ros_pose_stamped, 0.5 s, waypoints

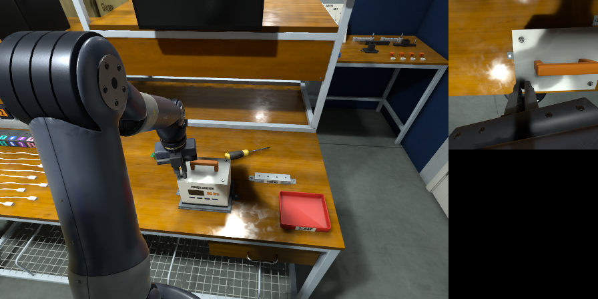R 459 19 151, -1 -1 -100, 27 -96 0, 8. Base. Camera -9 -187 710, 72 11 -68, 13 -99 -3
pose: {position: {x: 0.4593, y: 0.0190, z: 0.1507}, orientation: {x: 0.991, y: 0.134, z: -0.008, w: 0.003}}
gripper: {position: 0.0083}
base: {forward: 0.0000, left: 0.0000, turn_left: 0.000}

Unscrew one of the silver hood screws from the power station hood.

pose: {position: {x: 0.4594, y: 0.0189, z: 0.1513}, orientation: {x: 0.917, y: 0.398, z: -0.010, w: 0.001}}
gripper: {position: 0.0000}
base: {forward: -0.0001, left: 0.0000, turn_left: 0.000}
